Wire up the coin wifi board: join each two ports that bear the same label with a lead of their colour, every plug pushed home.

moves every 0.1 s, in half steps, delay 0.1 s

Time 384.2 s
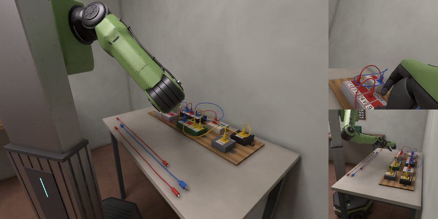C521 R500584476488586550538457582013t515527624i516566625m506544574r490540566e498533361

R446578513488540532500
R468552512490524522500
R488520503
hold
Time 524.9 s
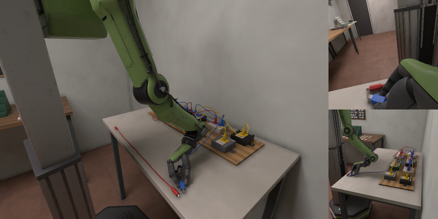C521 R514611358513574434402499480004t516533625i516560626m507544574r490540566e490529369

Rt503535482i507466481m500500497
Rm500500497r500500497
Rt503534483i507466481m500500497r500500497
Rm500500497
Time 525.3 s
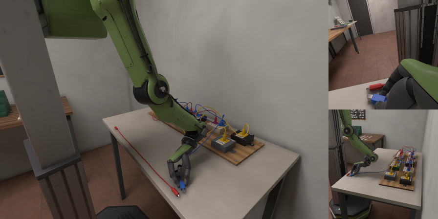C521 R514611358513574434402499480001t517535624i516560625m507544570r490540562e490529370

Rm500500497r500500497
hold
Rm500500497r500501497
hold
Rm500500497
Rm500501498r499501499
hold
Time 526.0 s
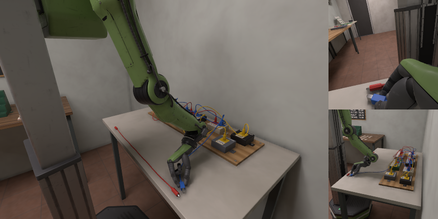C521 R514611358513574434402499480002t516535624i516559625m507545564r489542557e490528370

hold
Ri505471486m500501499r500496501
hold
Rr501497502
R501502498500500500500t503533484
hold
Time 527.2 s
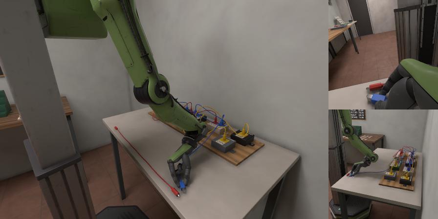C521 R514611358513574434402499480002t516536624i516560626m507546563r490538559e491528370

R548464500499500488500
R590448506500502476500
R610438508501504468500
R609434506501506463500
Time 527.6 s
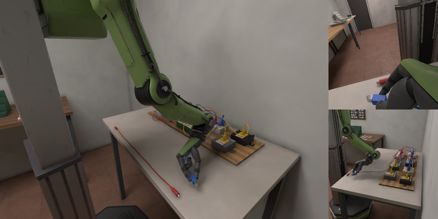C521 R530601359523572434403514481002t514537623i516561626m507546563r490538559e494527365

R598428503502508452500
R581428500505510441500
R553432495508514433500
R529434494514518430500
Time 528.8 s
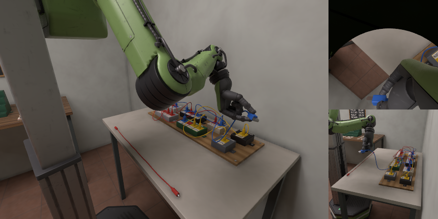C521 R565539358568523431492597524001t513537623i517561626m507546563r490538559e503512326

R534378483524512436500
R538388484524512443500
R526430490514508465500
R510474498
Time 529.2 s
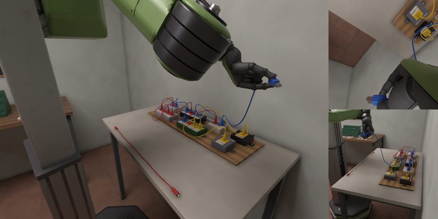C521 R572518355569508428529588538001t513537623i517561626m507546563r490538559e511498316

hold
R500500500
hold
hold
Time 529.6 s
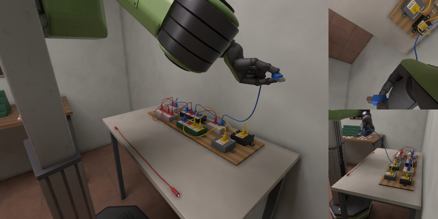C521 R572517355569507428530587538001t513537623i517561626m507546563r490538559e513495314

B500500503
B498500510
B496500520
B495500530
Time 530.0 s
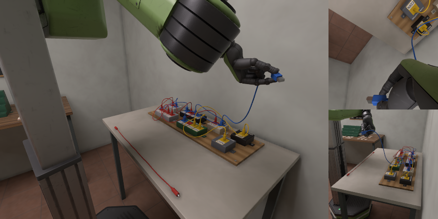C521 R573517359571508430529587539001t513537623i517561626m507546563r490538559e514495316

R497498501 B493500540
B492500549
B490499557
R499500502 B489499563
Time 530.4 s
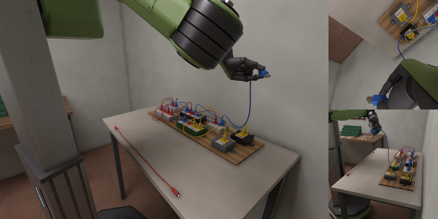C521 R572517374578507438525587542001t513537623i517561626m507546563r490538559e519495324

B488499569
R499500502500498500500 B487499574
B486499578
B486499581
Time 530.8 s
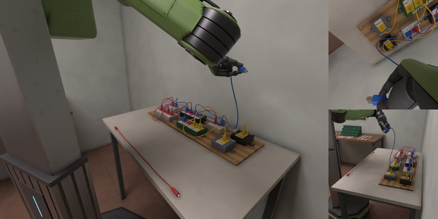C521 R568517401590508457515587546001t513537623i517561626m507546563r490538559e525495340

B486499583
B485499583
B485499582
R498498499 B486499579
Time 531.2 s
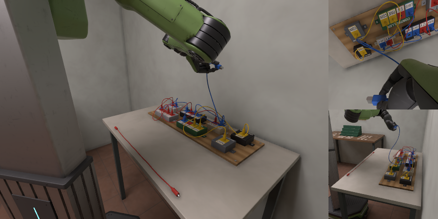C521 R555517431598508480503588548001t513537623i517561626m507546563r490538559e529495361

B487499576
B488499571
B489499565
B490499557
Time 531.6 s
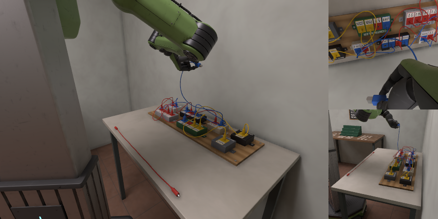C521 R538516455600507502493587548001t513537623i517561626m507546563r490538559e527495382

B491499549
R501500498 B493499541
B494500532
B496500523
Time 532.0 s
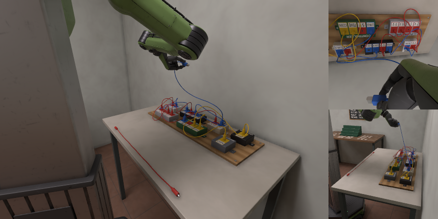C521 R523516468598507516486587546001t513537623i517561626m507546563r490538559e523495396

B498500513
R501500498502502501500
hold
R501500498500500500500
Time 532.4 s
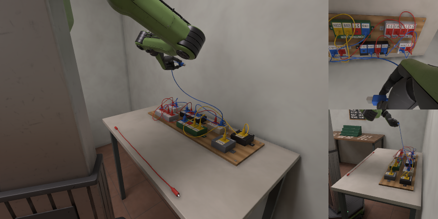C521 R521517470598508518485587547001t513537623i517561626m507546563r490538559e523495398

hold
R500500500
hold
hold
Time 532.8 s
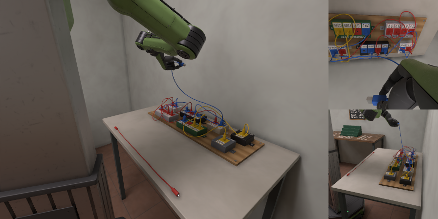C521 R521517470598507518485587546001t513537623i517561626m507546563r490538559e523494398

hold
hold
hold
hold
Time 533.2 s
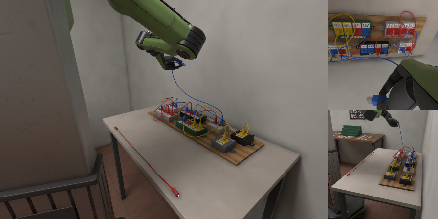C521 R521517470598507518485587546001t513537623i517561626m507546563r490538559e523494398

B505500502
B514500505
B522500507
B520500507
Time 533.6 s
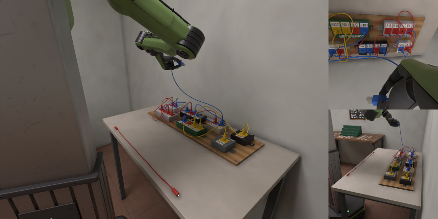C521 R520516473598507519484587547001t513537623i517561626m507546563r490538559e522494401

hold
hold
hold
hold
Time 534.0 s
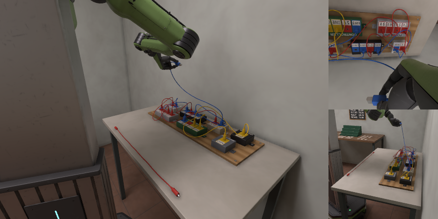C521 R517517479598507520484587546001t513537623i517561626m507546563r490538559e520494408

hold
hold
hold
hold
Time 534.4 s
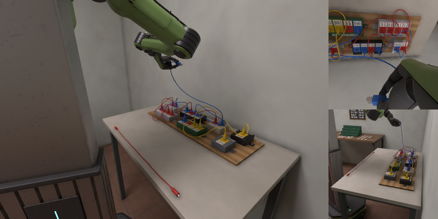C521 R517517480598507520484587546001t513537623i517561626m507546563r490538559e520494407

hold
hold
hold
hold
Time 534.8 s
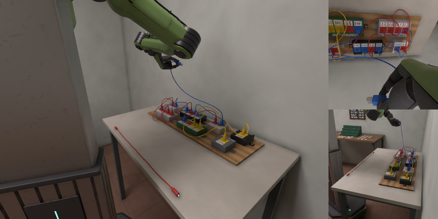C521 R518517479598507520484587546001t513537623i517561626m507546563r490538559e520494407

hold
hold
hold
hold
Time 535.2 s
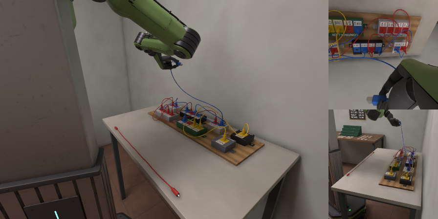C521 R518517479598507520484587546001t513537623i517561626m507546563r490538559e520494407

hold
hold
hold
R500504500
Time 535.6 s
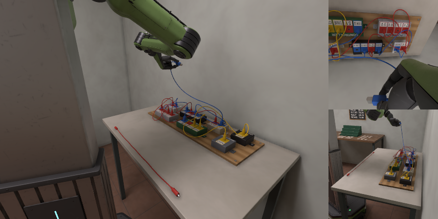C521 R518517479598507520484587546001t513537623i517561626m507546563r490538559e520494407

R500512500e500512500
R498522499e500524500
R498532499e499536502
R499540502e500542500
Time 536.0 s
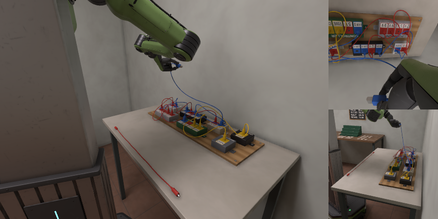C521 R518520479598508520484587546001t513537623i517561626m507546563r490538559e520497407

R500550500e499546497
R498554499e499548497
R498550499e499548497
R497548501e498546499
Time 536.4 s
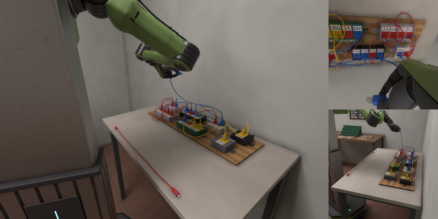C521 R518531479598508520483587546001t513537623i517561626m507546563r490538559e520506407

R497548501e498546499
R497548501e498546499
R497546501e500546500
R497546501e500546500
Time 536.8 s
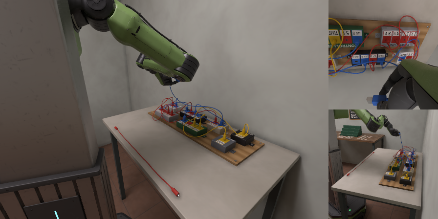C521 R518541479598508520483587546001t513537623i517561626m507546563r490538559e520516407

R497546501e500546500
R497544501e500546500
R498548499e500546500
R500548500e500546500
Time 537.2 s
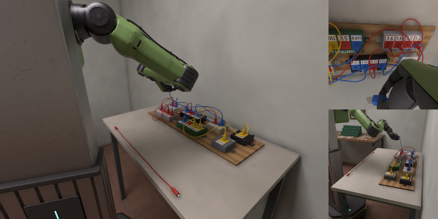C521 R518551479598508520483587546001t513537623i517561626m507546563r490538559e520526407

R500546500e500546500
R497546501e500546500
R497546501e500546500
R497548501e498546499
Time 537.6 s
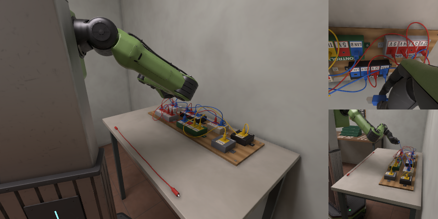C521 R518561479598508520483587546001t513537623i517561626m507546563r490538559e520536407

R498548499e500546500
R498546499e500546500
R500544500e500544500
R499538502e501544503
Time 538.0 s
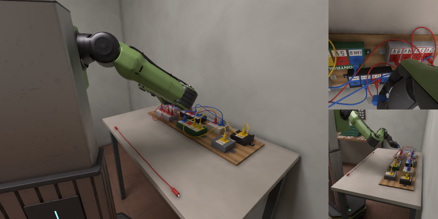C521 R518571479598508520483587546001t513537623i517561626m507546563r490538559e520546407

R497530501e500540504
R498520499e499526502
R500510500e500510500
Re500502500
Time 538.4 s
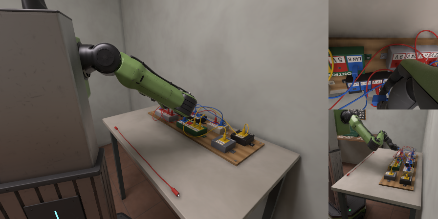C521 R517576479598508520484587546001t513537623i517561626m507546563r490538559e520554407

hold
hold
R501504498
R501512498e501510498
R500522500e500522500
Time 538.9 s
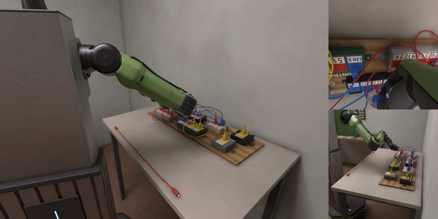C521 R518577479598508520484587546001t513537623i517561626m507546563r490538559e520554407

R500524500e499528502
R498514499e499516502
hold
hold
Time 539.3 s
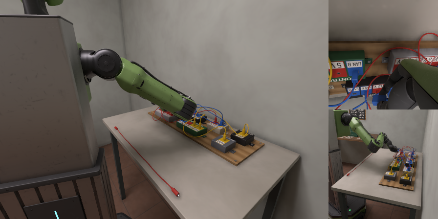C521 R518581479598507520484587546001t513537623i517561626m507546563r490538559e520559407

R500500500
hold
R502500501502502501500
R509482504516516503500
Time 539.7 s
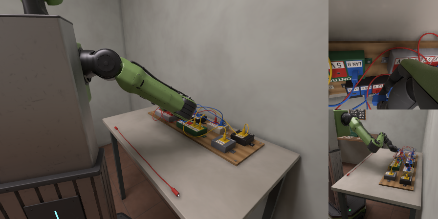C521 R518581479598508519484587547001t513537623i517561626m507546563r490538559e520558407

R518462508534534507500
R533454515544546509500
R547458517549552509500
R560464518550554505500
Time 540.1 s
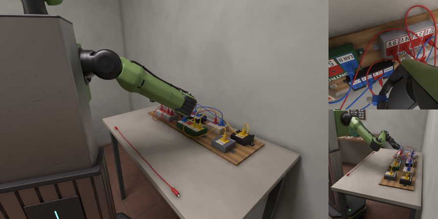C521 R523574480599511496495572569001t513537623i517561626m507546563r490538559e521556411

R567466517551554503500
R570470516551552503500
R570476514552552502500
R568484511552550502500
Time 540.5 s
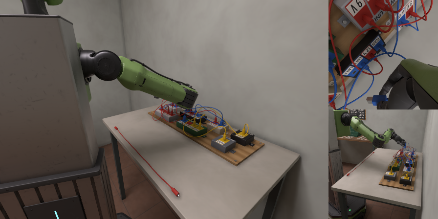C521 R537567483591522464525542587001t513537623i517561626m507546563r490538559e523549417

R561494506554550502500
R552508502553550504500
R544522500554550507500
R531540499553548509500
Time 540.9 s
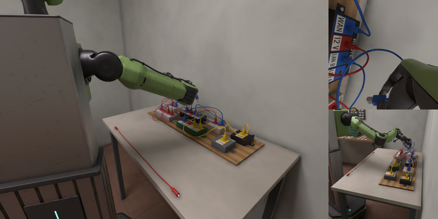C521 R549569483569546444560506579001t513537623i517561626m507546563r490538559e523546421

R521552498553548509500
R513564499550548510500
R509568500547544508500
R516564509532528508500
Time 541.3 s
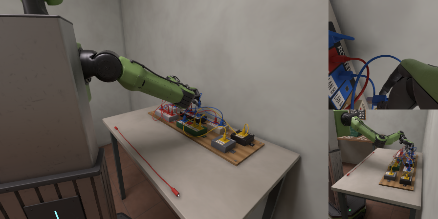C521 R552581483548568445582488556001t513537623i517561626m507546563r490538559e521550423

R531550519516510507500
R527530517
hold
R499500502500498500500
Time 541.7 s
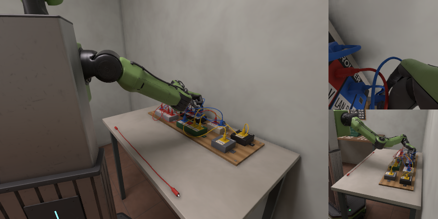C521 R557590486540576449587486547001t513537623i517561626m507546563r490538559e518554424

hold
hold
hold
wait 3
R499504502
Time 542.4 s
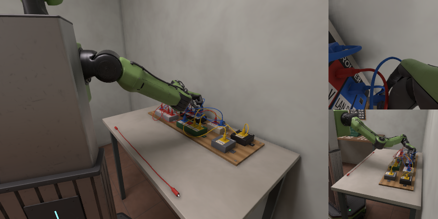C521 R556590486540576449587486548001t513537623i517561626m507546563r490538559e518554424

R499508502502500501500
R497514501502498501500
R498516499
R498514499500498500500
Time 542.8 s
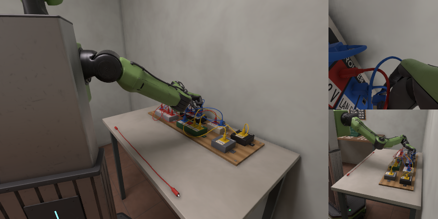C521 R556593486540577450586486549001t513537623i517561626m507546563r490538559e517555424

R500508500
R501504498
R503500497500504500500
R504500495
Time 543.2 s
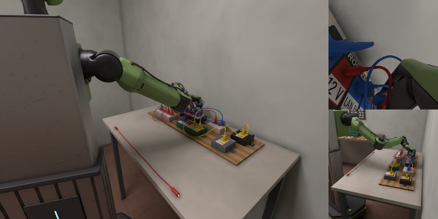C521 R556594486541577450586486549001t513537623i517561626m507546563r490538559e517556423

hold
R501502498
R501504498
R498506499500498500500
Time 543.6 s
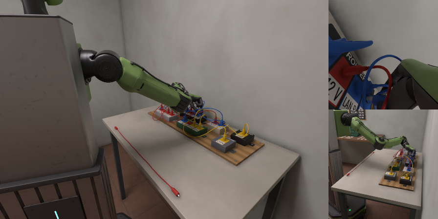C521 R557594485540577450587486548001t512537623i517561626m507546563r490538559e517556424

R497506501500496500500
hold
hold
hold
R498508499500498500500
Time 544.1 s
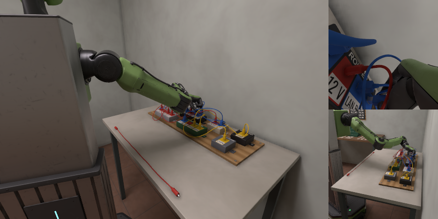C521 R557595486541577451586486549001t512537623i517561626m507546563r490538559e517556423

R496514498500496500500
R495518498499496502500
R496520498499496502500
hold
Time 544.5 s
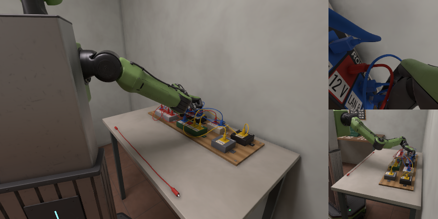C521 R556596486542577452585486551000t512539623i516562626m507546563r490538559e517556422

R499514497
hold
hold
R499518497497498501500
R498522495
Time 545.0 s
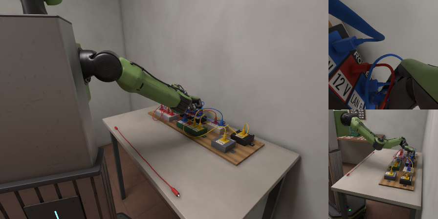C521 R556596486542577452584486552000t511539622i516563626m507546563r490538559e517556422

R498526495499498502500
R498530495499498502500
R500530496
hold
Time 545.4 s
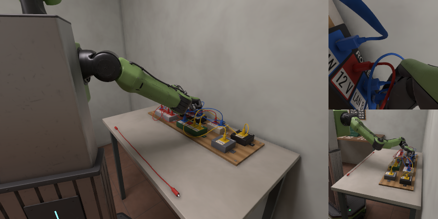C521 R555597485544577454583485554000t510542621i515566627m507546563r490538559e518557421

R502526496497500503500
hold
hold
R500526496
R499526497498498504500
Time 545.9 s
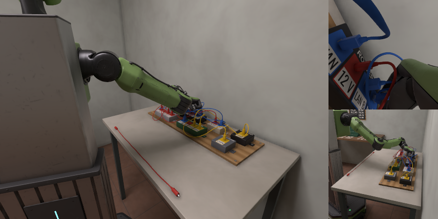C521 R555597485544577454583485554000t509543621i515566627m507546563r490538559e518557421

R499526497
R497526497497498503500
hold
hold
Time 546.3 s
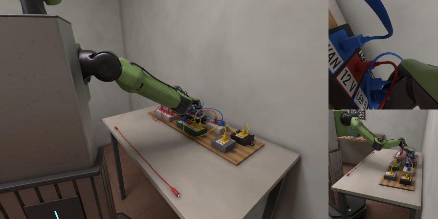C521 R555598486545577454582485555000t510543621i515566627m507546563r490538559e518557420

hold
R500508500499500502500t506481504i499499498m499498514r500502507
R500500500500500500500t507478504m499498515
R500500500t508476504m499500514
R497496501t502490501i500499498m500501505r499501504
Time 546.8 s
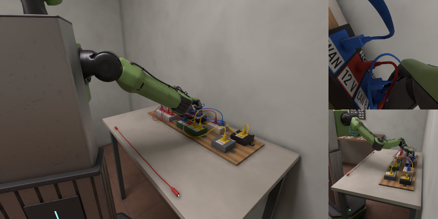C521 R555598486545577455582485555012t516528624i515567625m506543575r490540565e518557420

R495490502500500500500t500498500i500499499m500500499
R494486504t499503500
R492474507t498504500
R486460511501500498500t499504500i500497500m500500498r500500499
